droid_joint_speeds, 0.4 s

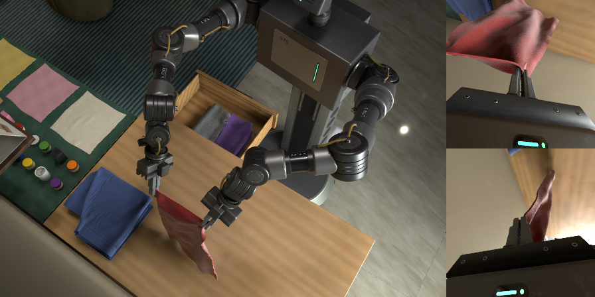R joints 103 10 -97 58 -60 0 49, 766 -72 1226, 51 25 -82, -85 5 -52, 3. L joints 112 18 -115 78 -51 -1 -22, 737 127 1226, 56 -18 -81, 0 98 -22, 4. Torso joints 876. Base. Camera 971 446 2482, -33 -32 -89, -66 75 -3

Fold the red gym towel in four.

[-0.14, 0.21, 0.08, 0.52, -0.04, -0.24, 0.28, 1.00, -0.07, 0.09, -0.03, 0.41, 0.05, -0.22, 0.24, 0.97, -0.001, 0.000, 0.000, 0.000]
